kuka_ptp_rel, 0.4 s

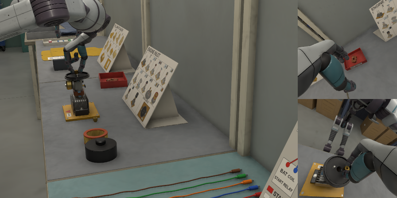R joints 144 32 -113 100 -37 87 75, 594 -62 201, 0 -3 -100, -95 30 -1, 4, tips 22 41 153, 24 75 155, 9 56 79. L joints 94 71 -36 127 73 -93 44, 614 337 305, 0 0 -100, -100 5 0, 80, tips 21 -8 153, 34 -108 155, 9 -108 154. Torso joints 384. Base. Camera 382 -1827 628, 28 91 -31, 95 -31 -3

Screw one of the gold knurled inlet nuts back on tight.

R: PTP_REL {A1 9.35, A2 9.70, A3 -9.73, A4 11.90, A5 -1.75, A6 -32.11, A7 38.74}
R: GRIP(0.0)
L: PTP_REL {A1 -0.08, A2 0.15, A3 0.07, A4 0.01, A5 0.08, A6 0.13, A7 -0.05}
L: GRIP(79.5)
